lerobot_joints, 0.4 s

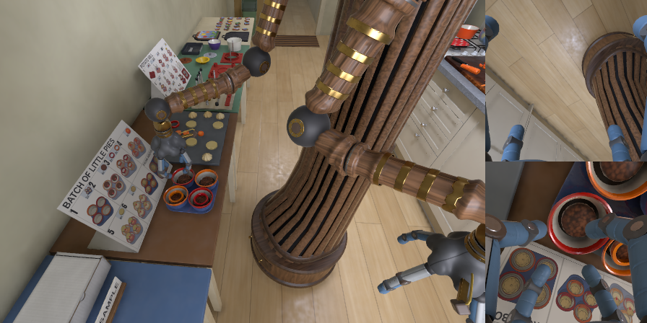R joints -1 12 -13 75 3 -87 -35, 619 -134 92, 0 1 -100, 67 74 1, 72, tips 0 -46 179, 45 0 179, 0 46 179, -45 0 179. L joints -23 26 128 120 -20 -103 53, 109 589 223, 0 0 -100, 97 -25 0, 195, tips 0 110 179, 110 0 179, 0 -110 179, -110 0 179. Torso joints 707. Base. Camera 580 623 841, -23 -66 -72, -94 34 -1
{"right_j1.pos": -0.5, "right_j2.pos": 12.5, "right_j3.pos": -13.3, "right_j4.pos": 75.1, "right_j5.pos": 3.3, "right_j6.pos": -87.1, "right_j7.pos": -34.8, "right_grip.pos": 37, "right_thumb_x.pos": 0.0, "right_thumb_y.pos": -45.7, "right_thumb_z.pos": 178.8, "right_index_x.pos": 45.3, "right_index_y.pos": 0.2, "right_index_z.pos": 178.8, "right_middle_x.pos": -0.5, "right_middle_y.pos": 46.0, "right_middle_z.pos": 179.1, "right_ring_x.pos": -45.2, "right_ring_y.pos": 0.2, "right_ring_z.pos": 178.9, "left_j1.pos": -23.0, "left_j2.pos": 25.8, "left_j3.pos": 127.9, "left_j4.pos": 120.4, "left_j5.pos": -20.3, "left_j6.pos": -103.2, "left_j7.pos": 52.8, "left_grip.pos": 100, "left_thumb_x.pos": 0.0, "left_thumb_y.pos": 109.7, "left_thumb_z.pos": 178.9, "left_index_x.pos": 109.8, "left_index_y.pos": 0.0, "left_index_z.pos": 178.8, "left_middle_x.pos": 0.0, "left_middle_y.pos": -109.8, "left_middle_z.pos": 178.8, "left_ring_x.pos": -109.8, "left_ring_y.pos": 0.0, "left_ring_z.pos": 178.8, "t1.pos": 706.9, "forward.pos": 0.0, "left.pos": 0.0, "turn_left.pos": 0.0}

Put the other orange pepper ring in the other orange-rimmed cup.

{"right_j1.pos": 6.1, "right_j2.pos": 8.3, "right_j3.pos": -8.8, "right_j4.pos": 80.1, "right_j5.pos": 1.3, "right_j6.pos": -88.0, "right_j7.pos": -37.4, "right_grip.pos": 37, "right_thumb_x.pos": 0.0, "right_thumb_y.pos": -45.2, "right_thumb_z.pos": 178.7, "right_index_x.pos": 45.5, "right_index_y.pos": 0.2, "right_index_z.pos": 178.7, "right_middle_x.pos": -0.5, "right_middle_y.pos": 46.1, "right_middle_z.pos": 179.1, "right_ring_x.pos": -45.4, "right_ring_y.pos": 0.3, "right_ring_z.pos": 178.9, "left_j1.pos": -23.0, "left_j2.pos": 25.8, "left_j3.pos": 127.9, "left_j4.pos": 120.4, "left_j5.pos": -20.4, "left_j6.pos": -103.1, "left_j7.pos": 52.8, "left_grip.pos": 100, "left_thumb_x.pos": 0.0, "left_thumb_y.pos": 109.7, "left_thumb_z.pos": 178.9, "left_index_x.pos": 109.8, "left_index_y.pos": 0.0, "left_index_z.pos": 178.8, "left_middle_x.pos": 0.0, "left_middle_y.pos": -109.8, "left_middle_z.pos": 178.8, "left_ring_x.pos": -109.8, "left_ring_y.pos": 0.0, "left_ring_z.pos": 178.8, "t1.pos": 706.9, "forward.pos": 0.0, "left.pos": 0.0, "turn_left.pos": 0.0}
